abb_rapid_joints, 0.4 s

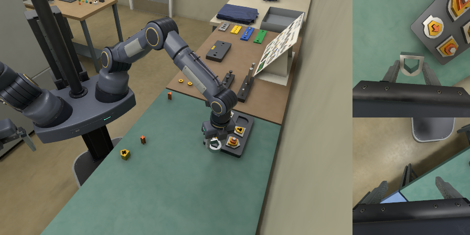R joints -11 1 -11 113 -22 68 9, 352 -273 240, 0 0 -100, 0 100 0, 110. L joints 5 50 -16 61 -8 65 -30, 596 356 105, 0 0 -100, 32 95 0, 51. Torso joints 534. Base. Camera 950 -57 807, -58 38 -72, 55 83 -1
T_ROB_R: MoveAbsJ [-11.1,0.9,-11.1,113.2,-21.5,67.5,8.6], vmax, fine, tool0;
T_ROB_R: g_MoveTo 110.0;
T_ROB_L: MoveAbsJ [5.3,49.8,-15.6,61.2,-8.1,64.9,-30.5], vmax, fine, tool0;
T_ROB_L: g_MoveTo 51.5;
Set_torso [534.1];
Set_base [0.0,0.0,0.0];

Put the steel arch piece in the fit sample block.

T_ROB_R: MoveAbsJ [-11.2,0.9,-11.1,113.2,-21.6,67.5,8.6], vmax, fine, tool0;
T_ROB_L: MoveAbsJ [16.1,48.5,-19.5,56.6,-3.5,66.8,-22.9], vmax, fine, tool0;
T_ROB_L: g_MoveTo 41.7;
Set_base [0.1,-0.1,0.0];
